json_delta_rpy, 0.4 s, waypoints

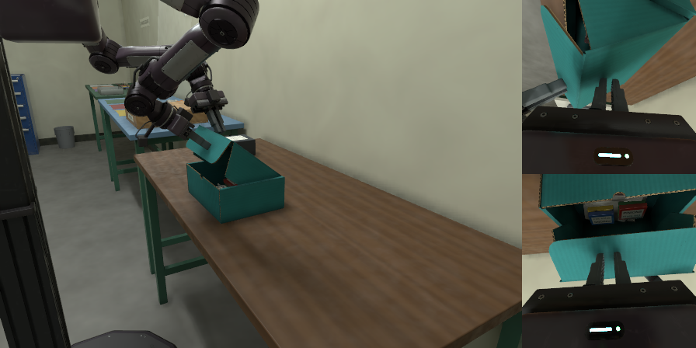R 368 -31 200, 77 -1 -64, 1 100 0, 15. L 449 48 218, 14 -55 -82, 97 25 0, 7. Base. Camera 32 -950 446, 46 82 -33, 87 -49 0

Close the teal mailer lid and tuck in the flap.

{"right": {"position": {"x": 0.0, "y": 0.0, "z": -8.0}, "rotation": {"roll": -0.1, "pitch": -1.4, "yaw": 0.0}}, "left": {"position": {"x": -4.5, "y": 0.2, "z": -6.0}, "rotation": {"roll": -0.2, "pitch": 0.0, "yaw": 0.2}, "grip": 0.08}, "base": {"forward": 0.1, "left": -0.2, "turn_left": 0.0}}
